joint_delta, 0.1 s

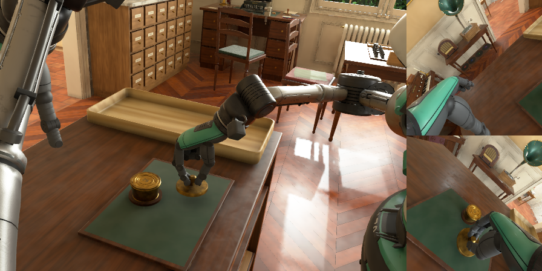R joints 75 59 -69 129 -128 75 -126, 467 -124 65, 0 1 -100, 96 27 0, 7, tips 16 33 124, 24 54 125, 7 56 126, -10 40 61, -21 40 55. L joints 98 40 -59 96 63 -97 47, 575 157 265, 0 0 -100, -100 0 0, 96, tips 15 12 123, 21 -106 124, 4 -106 125, -13 -107 122, -28 -104 102. Torso joints 221. Camera 187 412 483, 39 -80 -46, -88 -48 8

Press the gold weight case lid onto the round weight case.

R542435514429534533472493t500517495i498492497m499490495r500501497l500500499 L499500500498500501499500
